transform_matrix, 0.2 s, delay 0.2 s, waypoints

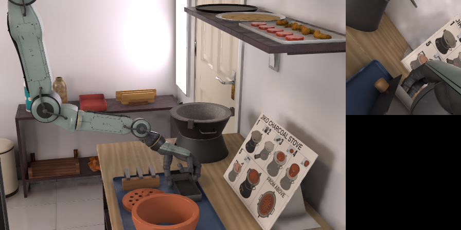R 591 -104 31, 11 -28 -95, 99 -5 13, 74, tips 20 8 149, 30 101 150, 8 100 150, -13 48 79. Base. Camera 57 -1643 860, 29 90 -33, 95 -30 0
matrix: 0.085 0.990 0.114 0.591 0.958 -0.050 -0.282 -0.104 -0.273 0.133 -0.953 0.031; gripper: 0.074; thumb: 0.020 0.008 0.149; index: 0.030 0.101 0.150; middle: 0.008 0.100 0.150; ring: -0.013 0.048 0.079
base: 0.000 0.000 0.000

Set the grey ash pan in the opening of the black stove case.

matrix: 0.077 0.990 0.117 0.591 0.959 -0.041 -0.280 -0.104 -0.273 0.134 -0.953 0.046; gripper: 0.056; thumb: 0.022 0.049 0.142; index: 0.029 0.082 0.148; middle: 0.007 0.079 0.145; ring: -0.013 0.048 0.074
base: 0.000 0.000 0.001
